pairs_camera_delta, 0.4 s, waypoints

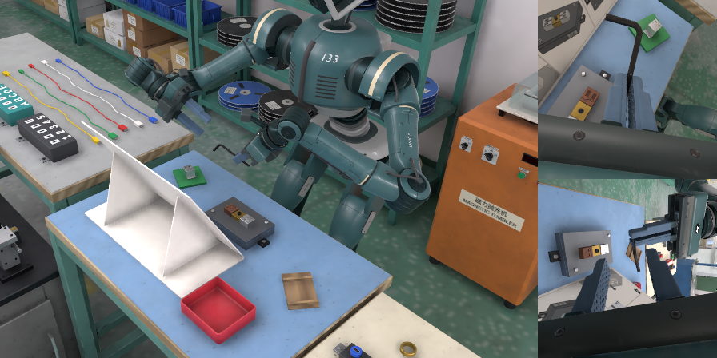R -169 -138 1439, 76 65 -1, 47 -57 -67, 41. L -73 -54 1415, -62 33 71, 45 -59 67, 5. Base. Camera 956, 2 -82 -58

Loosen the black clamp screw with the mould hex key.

R: position x=+47 y=+43 z=-18 rotation rx=+0.0 ry=+0.1 rz=+0.1 | L: position x=-3 y=-7 z=+4 rotation rx=-0.4 ry=+1.1 rz=+2.7 grip=-4 | base forward=+0 left=+0 turn_left=+0.0
